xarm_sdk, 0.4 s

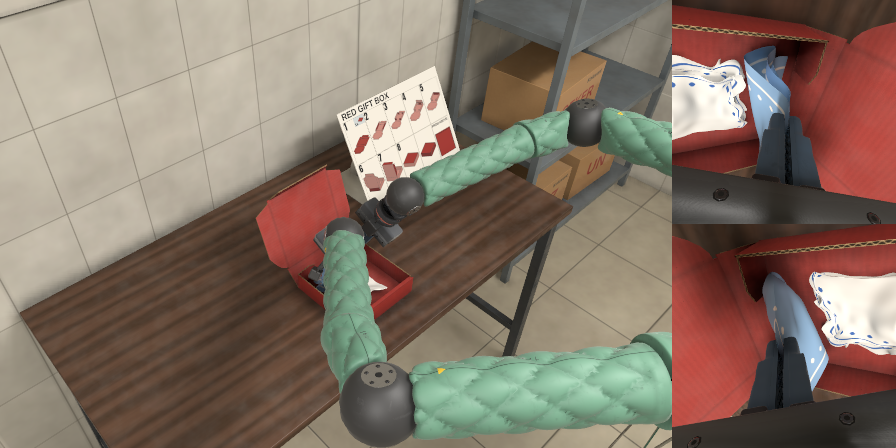R 897 199 122, 46 23 -86, -88 2 -47, 2. L 902 295 122, 45 -25 -85, 88 -2 47, 2. Base. Camera 147 1037 1214, 52 -52 -68, -71 -70 0
right.set_servo_cartesian([897.3, 198.6, 121.8, -151.4, 12.5, -84.6])
right.set_gripper_position(18)
left.set_servo_cartesian([902.1, 295.2, 122.3, 151.0, 12.4, 82.0])
left.set_gripper_position(17)
base.move(0.0, 0.0, 0.0)

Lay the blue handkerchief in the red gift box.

right.set_servo_cartesian([877.0, 198.9, 107.9, -151.5, 12.5, -84.6])
right.set_gripper_position(0)
left.set_servo_cartesian([881.5, 296.3, 109.1, 151.1, 12.5, 82.0])
left.set_gripper_position(0)
